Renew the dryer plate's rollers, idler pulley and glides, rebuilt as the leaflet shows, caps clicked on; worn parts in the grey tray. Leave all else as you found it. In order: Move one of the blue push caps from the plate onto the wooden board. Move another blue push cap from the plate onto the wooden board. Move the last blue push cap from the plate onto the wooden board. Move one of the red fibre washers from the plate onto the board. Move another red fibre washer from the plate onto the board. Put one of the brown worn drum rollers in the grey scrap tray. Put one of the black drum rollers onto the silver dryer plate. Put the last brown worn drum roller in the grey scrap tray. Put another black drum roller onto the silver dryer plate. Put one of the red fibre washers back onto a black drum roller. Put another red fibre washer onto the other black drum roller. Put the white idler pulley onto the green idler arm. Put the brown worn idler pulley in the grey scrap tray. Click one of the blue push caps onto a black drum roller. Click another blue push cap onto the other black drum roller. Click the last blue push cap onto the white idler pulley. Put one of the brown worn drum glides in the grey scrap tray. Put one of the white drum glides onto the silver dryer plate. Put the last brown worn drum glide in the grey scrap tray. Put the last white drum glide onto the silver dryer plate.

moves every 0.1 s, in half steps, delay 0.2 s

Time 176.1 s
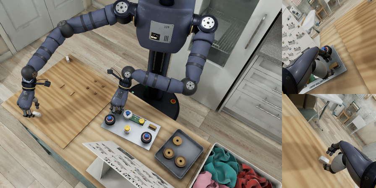C555 R364762399500600500472500404034t515522624i523571625m506571625r490540566l478539560e402699493 L475761406500600500546500589029t515475624i523431625m507431625r490460566l479461560e567719414

R500518500t500504500i500495500m500495500 L501520498t500496500i500505500m500505500
R500510500t500504500i500495500m500495500 L502514501t500496500i500505500m500505500
R500506500t500504500i500495500m500495500e499496496 L501506502t500496500i500505500m500505500
Rt499504500i500495500m500495500 L500502500t500496500i500505500m500505500
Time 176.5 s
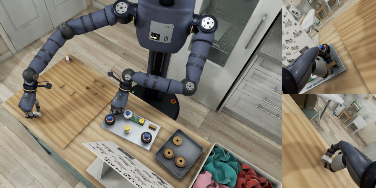C555 R364766398500600500473500404021t516528624i523564625m506564625r490540566l478539560e403701492 L476766406500600500546500589016t515470624i523438625m507438625r490460566l479461560e567722415

Rt499504500i500495500m500495500 Lt500501500i500501500m500501500
Rt500504500i500495500m500495500 Lt500494499i500503499m500503499r500500499l500500499
Rt500501500i500499500m500499500 Lt501487496i499505498m499505497r500500497l501500497
R502496501t501508498i500497499m500497498r500500499l501500499 L502498501t502482494i499507497m499507496
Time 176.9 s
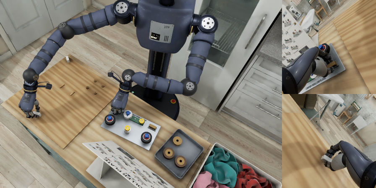C555 R364766398500600500473500404013t515531625i524559626m506559626r490540566l478539560e403700492 L476766406500600500546500589014t515470624i524441626m507441626r490460566l479461560e567722415

R502492501t501515495i499494497m500494496r500500497l501500497 L502494501r500500497
R502478501t502519494i499492497m500492496 L500486500t501483495i499509497m500509497r500500497l501500497
R508464500r500500497 L500476500t501484495
R532454502i498491497m499491496r500500497l501501497 L504460499r500500497e501478488
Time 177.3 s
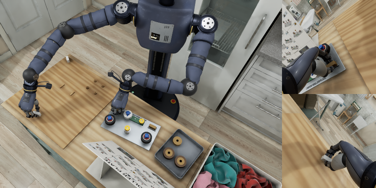C555 R365765398500600500473500404011t515533624i524559625m506559625r490540564l479539557e403699492 L476765406500600500546500589011t515467624i524441625m506441625r490460563l479461557e567721415

R561454506500502500500 L512446495500502500500m499509496r500500497l500500498
R585464508498504501500r500500497 L531436484500506500500
R599478510496506501500r500501497l500500498 L555436471500512500500r500499497l500500498
R605486509496506501500 L577454459500520500500
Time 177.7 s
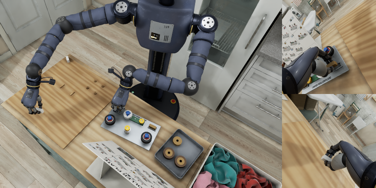C555 R376756399499600499472499404011t515533624i523559625m506559625r490540561l479540555e400694500 L478754404500600500548500588011t515467624i524441625m506441626r490460559l479461554e570716412

R606488507496506501500m500492497r500501497l500500498 L591478452502526501500e614480477
R606490507498506499500 L599494448502528501500r499499499l500499499e624482485
R605492509498506499500 L599498446500528500500e623482498
R603490511496506501500r500501499l500501499 L599500448500528500500e618482509
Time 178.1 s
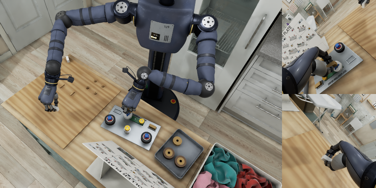C555 R398753401498600496468496405011t515533624i523559625m506559625r490541558l479540552e399692505 L497748395500600500562500578011t515467624i524441625m506441625r490459557l479461552e592712407

R603490509496506501500 L597500447500526500500r500499499l500499499e612480515
R605490509498506499500 L598502450500526500500e604478522
R605490509498504499500r500501499l500501499 L599500448500526500500
R603490509498504501500 L599502446500528500500
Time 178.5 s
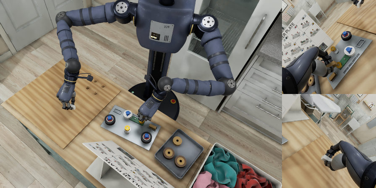C555 R420751403497600493463493407011t515533624i523559625m506559625r490542557l478541551e400694503 L518748383500600500576500564011t515467624i524441625m506441625r490458556l478459551e616708410

R603492509498506501500 L599504448502528501500
R604490507496506501500 L597506447502526501500
R605492509496506501500e521532437 L597512447500526500500
R603494509498506501500 L597518447500526500500
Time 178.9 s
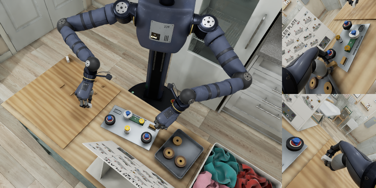C555 R442749405495599490460489409011t515533624i523559625m506559625r490542556l478541551e403701495 L539748372500600501588500548011t515467624i524441625m506441625r490458556l478459551e633703416

R603496509498504501500 L596522449500526500500
R601504508496504501500 L594524451500526500500
R591516508492506500500 L589526453498526499500
R568534508482506497500e537546469 L567528466498520499500
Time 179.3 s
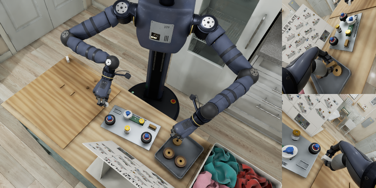C555 R464748406494599487456486411011t515533624i523559625m506559625r490542556l478541551e410709479 L559753361499600501595500531011t515467624i524441625m506441625r490458556l478459551e640703421

R543548509474504495500 L541528478501512498500
R525552509477500494500 L517520492501506498500
R511548507483500495500 L502508499
R503530503
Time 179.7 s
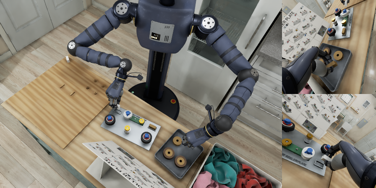C555 R475757407496596473453474415011t515533624i523559625m506559625r490542556l478541551e416719477 L570758355500600501598500521011t515467624i524441625m506441625r490458556l478459551e639704421

R502514501
hold
hold
hold
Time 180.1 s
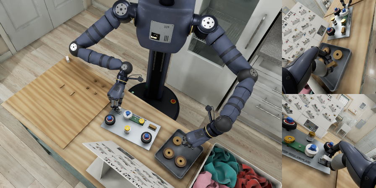C555 R476761407497595469453471417011t515533624i523559625m506559625r490542556l478541551e416721479 L570759355500600500598500521011t515467624i524441625m506441625r490458556l478459551e639705421

Rt501518494r499501500
L500500500
hold
hold
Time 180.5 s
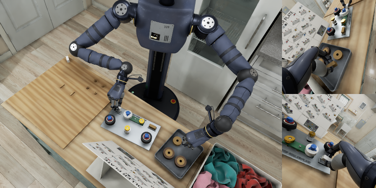C555 R476761407497595469453472417011t515533624i523559625m506559625r490543556l478542551e416721479 L569759356500600500598500521011t515467624i524441625m506441625r490458556l478459551e639705421

hold
R498506499498498499500 L499510498t502483495i498509497r500499499l500499500
R498510499498496499500 L499520496
R500514500 L499526496e494506498
R500512500 L499528496e494504498
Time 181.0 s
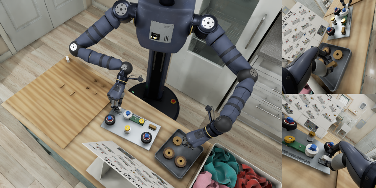C555 R476762407497595469454471416011t515533624i523559625m506559625r490543556l478542551e416721480 L569760355500600500598500521011t515467624i524442625m506442625r490458556l478458551e638705421

R498508501 L499526498
R497504503501500502500 L500522500
R501502502507500512500 L499514502
R506502500511500522500 L500508500
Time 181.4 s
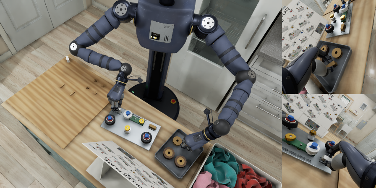C555 R475764407498595469454471416011t515533624i523559625m506559625r490543556l478542551e416721481 L569766354500600501598500521011t515467624i524441625m506442625r490457556l478458551e637707421

R506502500508500517500
R504500501507500506500 L500502500
R501500498516500494500e497488487
R496502493528500487500
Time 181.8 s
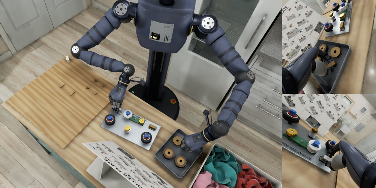C555 R476764408487596474458471414011t515533624i523559625m506559626r490543556l478542551e419723476 L569767354500600500598500521011t516467624i524442625m506442625r490457556l478458551e637707421

R495504488534500482500
R495504488534500482500
R496504493522500489500
R499504498507500496500
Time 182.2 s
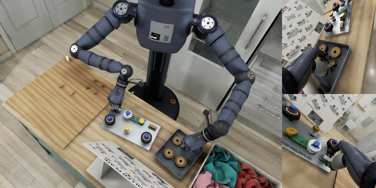C555 R476765406497600493456493411011t515533624i523559625m506559626r490543556l478542551e418719473 L569767354500600500598500521011t516467624i524442625m506442625r490457556l478458551e637707421

R501504498
R501504498
hold
hold
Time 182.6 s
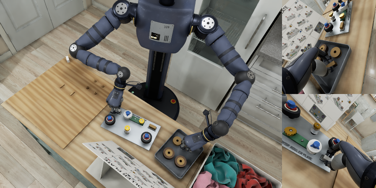C555 R475766406500600500456500410011t515533624i523559625m506559626r490543556l478542551e418719473 L569767354500600500598500521011t516467624i524442625m506442625r490457556l478458551e637707421

Rt500513496i499493498m500493497 Lt502487496i498507498m500506497
Rt500504499i500498499m500498499 Lt501496499i499502499m500502499
Rt500499500i500501500m500501500 Lt500501500i500499500m500499500
Rt500498500i500502500m500502500 Lt500502500i501498500m500498500
Rt500497500i500503500m500503500 Lt500503500i501497500m500497500
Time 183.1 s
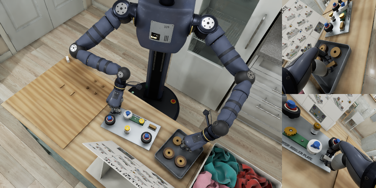C555 R476766406500600500455500410012t515532625i524559625m506559626r490543556l478542551e418719473 L569767355500600500598500521012t516468625i523441625m507441625r490457556l478458551e637707421

Rt500496500i500504500m500504500 Lt500504500i500496500m500496500
Rt500490500i500511500m500511500r500498503l500499503 Lt500507500i500492500m500491500r500501504l501502503
Rt500492500r500499503 Lt500505500r500501503l500501503
Rr500498506l501498506 Li500495500r500502507l500501504
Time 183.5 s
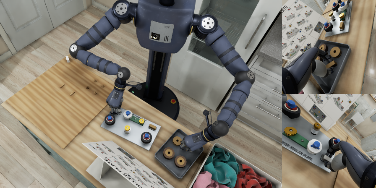C555 R476766406500600500456500410023t515527625i524565626m506565626r490543557l478541551e418719473 L569768355500600500598500521022t515473625i524436625m507436625r490458556l478458551e637708421

Ri500502500l501499503 Lr500501504l500501502
Ll501502504
Rr500500502l500500502 Lr500500502
R500496500r500500502 L500496500r500500502l501501503
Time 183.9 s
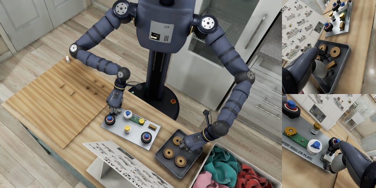C555 R476766406500600500456500410035t515521625i524572626m506571626r490541562l478539556e418719473 L569767355500600500598500521030t515476625i524431625m507430625r490459562l478460556e637708421

R498474501 L500478500r500500502
R493448502r500500502l501500502e489474493 L498456501r500500502l500500502
R478424506500502500500e478460498 L485446509500494500500
R459414514500506500500e470454513 L471450517500488500500
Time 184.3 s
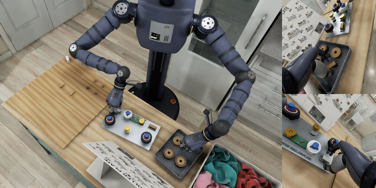C555 R475761406500600500455500410036t515521625i524572626m506572626r490541564l478539558e417717472 L569763354500600500598500521030t515476625i524431625m507430625r490459565l479461559e638706421

R431438527502512501500r500499501e458458543 L461462523500482500500r500500501
R408470535502516501500e450460570 L456474526500476500500
R400496542500516500500 L453482529500470500500
R399504545500516500500 L448482532500466500500
